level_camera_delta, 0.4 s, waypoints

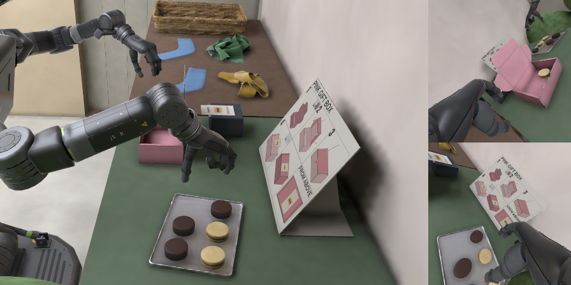R 13 577 859, -1 100 1, 88 1 47, 86, tips 15 -4 125, 24 97 126, 6 97 125, -10 40 66, -21 39 60. L -198 588 1477, 29 94 -18, -81 34 48, 52, tips 15 -13 124, 24 -80 125, 7 -80 125, -10 -40 66, -21 -39 60. Base. Camera 760, 3 50 86, 100 -6 0

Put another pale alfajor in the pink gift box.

R540635486499500499501t500500500i500500500m500500500l500500500 L500500500500500500501t500500500i500500499m500500500r500500500l500500500 B500500500
